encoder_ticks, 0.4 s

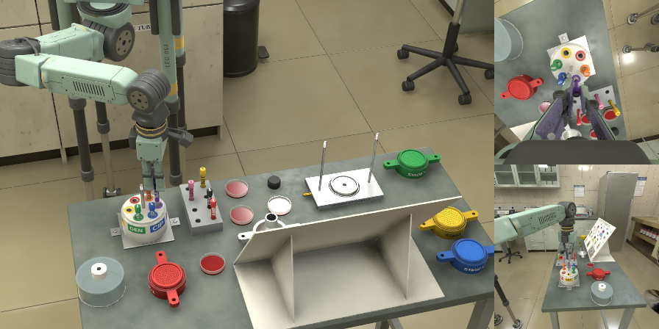R joints 28 110 -80 92 -70 98 -20, 709 185 142, 0 0 -100, -100 5 0, 11. Torso joints 577. Camera 1940 405 1317, -74 -1 -67, -4 100 2
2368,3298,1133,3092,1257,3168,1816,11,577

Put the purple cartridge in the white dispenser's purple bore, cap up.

2374,3272,1109,3119,1232,3138,1825,9,577
